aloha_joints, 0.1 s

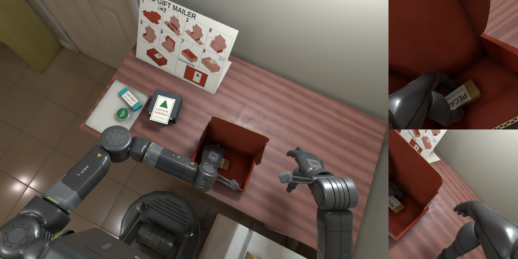R joints 73 61 -50 97 77 -89 18, 488 -342 1126, -17 -1 -99, 96 22 -17, 96, tips 15 -12 123, 21 105 124, 4 106 126, -13 107 121, -28 104 102. L joints 70 -1 -93 85 33 -87 93, 456 -115 910, 0 0 -100, -100 -6 0, 42, tips 16 -18 125, 24 -74 126, 6 -75 125, -10 -41 61, -21 -40 55. Torso joints 369. Base. Camera 273 -99 1870, 26 12 -96, 44 -90 1
[1.218, -0.020, -1.623, 1.484, 0.571, -1.519, 1.624, 0.44, 0.016, -0.018, 0.125, 0.024, -0.074, 0.126, 0.006, -0.075, 0.125, -0.010, -0.041, 0.061, -0.021, -0.040, 0.055, 1.267, 1.067, -0.872, 1.697, 1.340, -1.550, 0.310, 1.00, 0.015, -0.012, 0.123, 0.021, 0.105, 0.124, 0.004, 0.106, 0.126, -0.013, 0.107, 0.121, -0.028, 0.104, 0.102, 0.369, 0.000, 0.000, 0.000]

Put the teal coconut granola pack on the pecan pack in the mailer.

[1.219, -0.019, -1.623, 1.485, 0.571, -1.519, 1.624, 0.54, 0.016, -0.013, 0.125, 0.024, -0.081, 0.126, 0.006, -0.080, 0.125, -0.010, -0.041, 0.063, -0.021, -0.040, 0.056, 1.267, 1.067, -0.872, 1.696, 1.340, -1.550, 0.310, 1.00, 0.015, -0.012, 0.123, 0.021, 0.105, 0.124, 0.004, 0.106, 0.126, -0.013, 0.107, 0.121, -0.028, 0.104, 0.102, 0.369, 0.000, 0.000, 0.000]
